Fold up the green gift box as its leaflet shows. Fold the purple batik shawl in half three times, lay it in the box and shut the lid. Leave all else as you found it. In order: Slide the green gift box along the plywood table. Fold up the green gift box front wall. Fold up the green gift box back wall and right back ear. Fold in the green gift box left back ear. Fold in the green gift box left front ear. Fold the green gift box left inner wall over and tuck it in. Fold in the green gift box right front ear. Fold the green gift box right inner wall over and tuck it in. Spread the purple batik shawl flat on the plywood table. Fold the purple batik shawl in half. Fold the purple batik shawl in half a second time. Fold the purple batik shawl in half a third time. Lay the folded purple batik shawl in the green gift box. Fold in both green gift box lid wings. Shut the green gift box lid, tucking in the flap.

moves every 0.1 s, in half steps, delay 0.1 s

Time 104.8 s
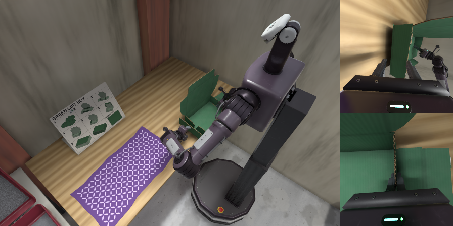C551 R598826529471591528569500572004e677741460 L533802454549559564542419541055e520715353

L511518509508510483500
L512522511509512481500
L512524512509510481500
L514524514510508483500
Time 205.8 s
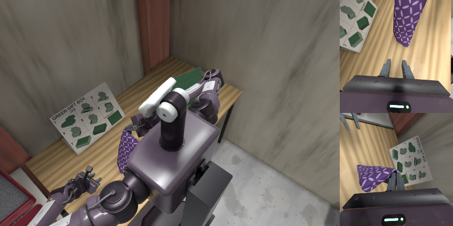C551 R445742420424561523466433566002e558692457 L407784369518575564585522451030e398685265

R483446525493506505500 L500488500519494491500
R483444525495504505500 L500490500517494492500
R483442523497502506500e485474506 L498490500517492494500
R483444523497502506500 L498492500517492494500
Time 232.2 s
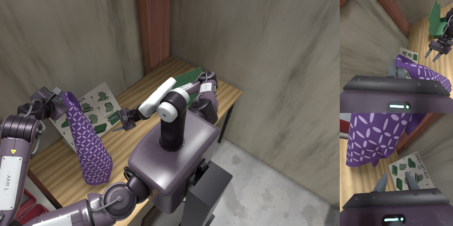C551 R424745424415553499461437567050e552698457 L398662400503547588564567462002e395665273

R508498499
R520492499
R534486499
R548480497500498500500
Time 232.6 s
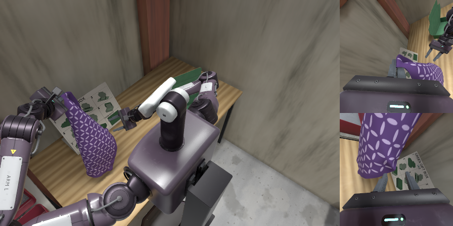C551 R426744424415553499461437567050e554697457 L398662400503547588564567462002e395665273

R556474498
R560474498
R554476497
R540482498
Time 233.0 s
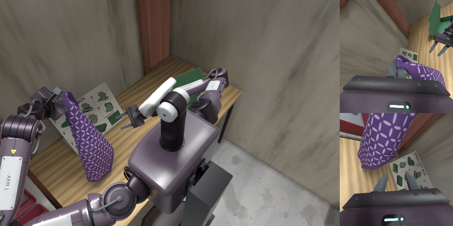C551 R438739424415553499460437567050e566689455 L398662400503547588564567462002e395665273

R526490498
hold
R504500499
hold
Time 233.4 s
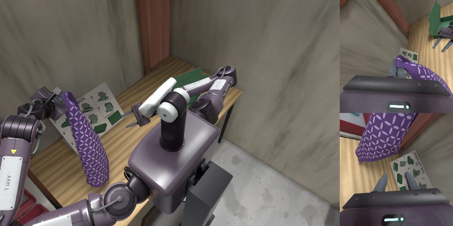C551 R444736424415553499460437567050e573685452 L398662400503547588564567462002e395665273

hold
hold
R502502498
hold
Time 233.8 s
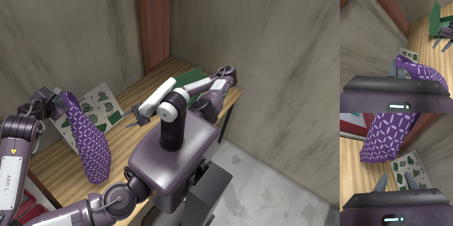C551 R444736424415553499460437567050e573685452 L398662400503547588564567462002e395665273

hold
hold
hold
hold
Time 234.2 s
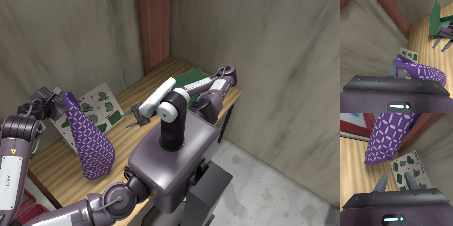C551 R444736424415553499460437567050e573685452 L398662400503547588564567462002e395665273

hold
hold
hold
hold
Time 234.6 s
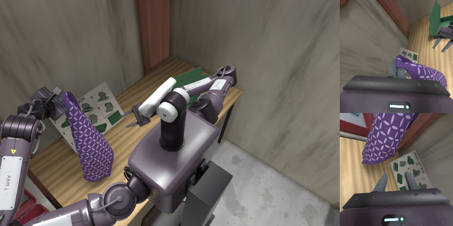C551 R444736424415553499460437567050e573685452 L398662400503547588564567462002e395665273

hold
hold
hold
hold
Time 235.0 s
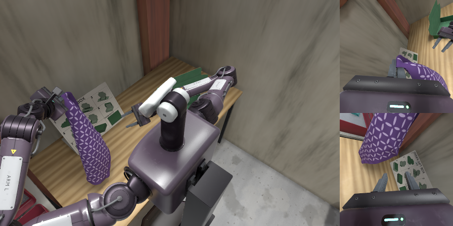C551 R444736424415553499460437567050e573685452 L398662400503547588564567462002e395665273

hold
hold
hold
hold
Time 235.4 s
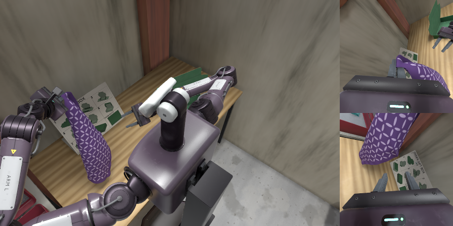C551 R444736424415553499460437567050e573685452 L398662400503547588564567462002e395665273

hold
hold
hold
hold
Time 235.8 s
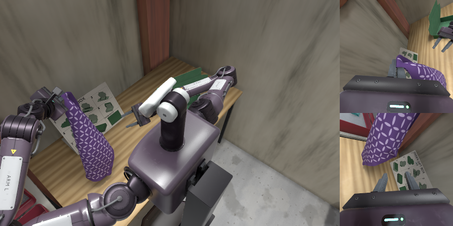C551 R444736424415553499460437567050e573685452 L398662400503547588564567462002e395665273

hold
hold
hold
hold
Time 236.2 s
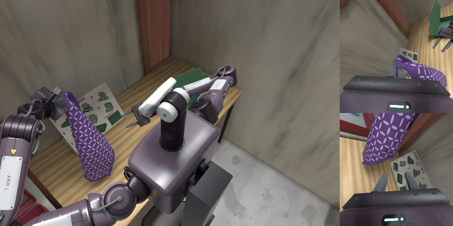C551 R444736424415553499460437567050e573685452 L398662400503547588564567462002e395665273

hold
hold
hold
hold
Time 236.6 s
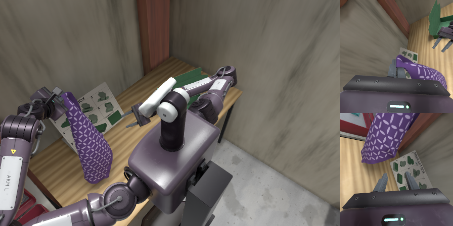C551 R444736424415553499460437567050e573685452 L398662400503547588564567462002e395665273

hold
hold
hold
hold
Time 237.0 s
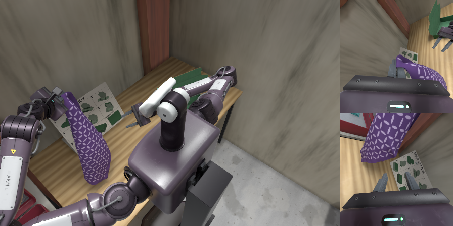C551 R444736424415553499460437567050e573685452 L398662400503547588564567462002e395665273

hold
hold
hold
hold
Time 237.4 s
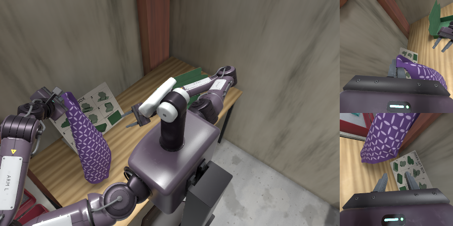C551 R444736424415553499460437567050e573685452 L398662400503547588564567462002e395665273

hold
hold
hold
hold
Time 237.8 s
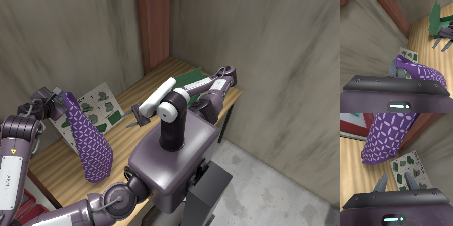C551 R444736424415553499460437567050e573685452 L398662400503547588564567462002e395665273

hold
hold
R496502499494496499500 L501500494500504500500
R490502499488494500500 L501500490500508500500
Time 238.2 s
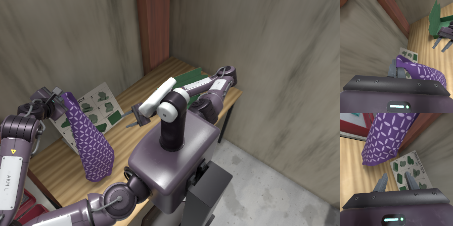C551 R444736424415553498459438567050e573685452 L398662400503547588563567462002e395665273

R484500500484490500500 L498502486500514500500
R480502501478486501500 L498502484500516500500
R478502501476486499500 L498500484500518500500
R480502499476486499500 L500500484500518500500
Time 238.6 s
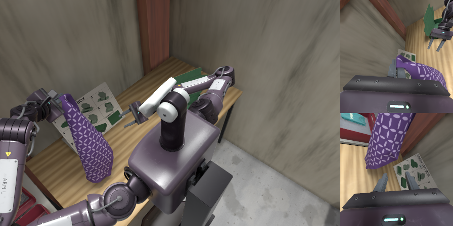C551 R440736424416552485455446571050e571686453 L398662397510547588560567457002e396666271

R480500499476486501500 L500500482500518500500
R480500501476486501500 L500500482500518500500
R480500501476486499500e471506512 L498502482500518500500
R480500501474484500500 L498502482500518500500
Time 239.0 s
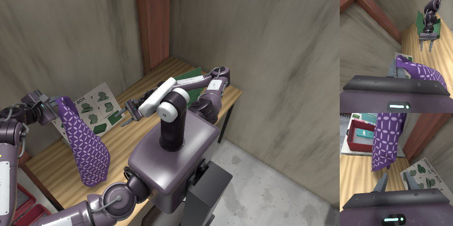C551 R435736424419548467446460575050e566689455 L397661394523547585553567449002e396667270

R482500500474486500500 L498502482500518500500
R482502500476486499500 L500502482500518500500e502490500
R482500500476486501500 L500500482500518500500e500490500
R482500500476486501500 L497498480500516500500
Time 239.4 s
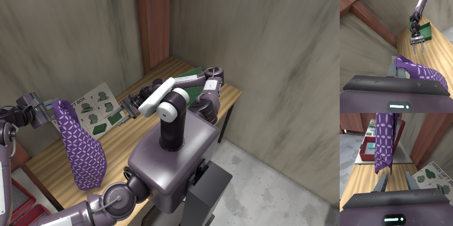C551 R430736425424539447437477574050e557692458 L396662390536547581545568442002e396666270

R480500501476486501500 L498502482500518500500
R480500503476486499500 L500502482500518502500
R480500503476486499500 L500502482498518500500
R482498502476486501500 L500500482498518500500
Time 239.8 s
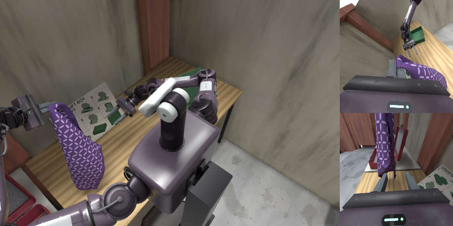C551 R426736425430529434430490570050e550695459 L395662387544547577538568437002e396665271

R486498502480488501500 L500498486500514500500
R490500501486492500500 L501500490500510500500
R496500499 L503500492
hold
